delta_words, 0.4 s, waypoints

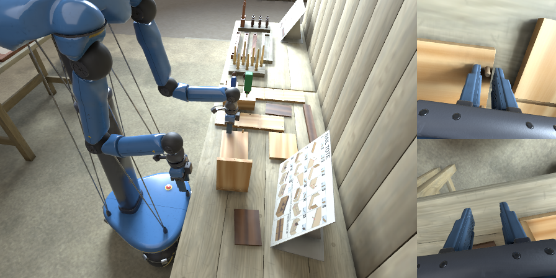R -102 872 647, 12 99 -3, 17 1 99, 41. L 106 961 1067, -2 100 1, 17 -1 99, 20. Base. Camera 993, 0 69 72, 100 1 0

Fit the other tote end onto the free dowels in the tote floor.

R right 0 L right 2 up 19 near 2 tipaway 1 open 30 B500500500
